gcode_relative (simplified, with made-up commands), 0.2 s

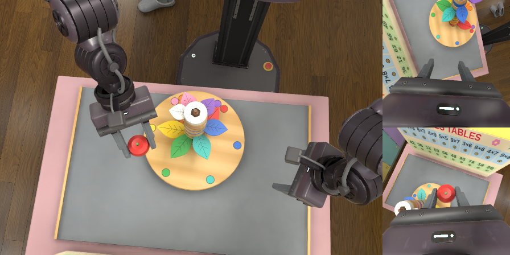R 564 -209 354, 50 28 -82, 49 -87 1, 43. L 564 98 318, -10 -33 -94, -95 30 0, 61. Base. Camera 676 -86 1044, -24 -3 -97, -15 99 0

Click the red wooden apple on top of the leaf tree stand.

T1 G91 G1 X-38.0 Y38.4 Z13.4 A0.1 B0.0 C4.8 S33.4
T2 G91 G1 X0.0 Y0.0 Z-0.4
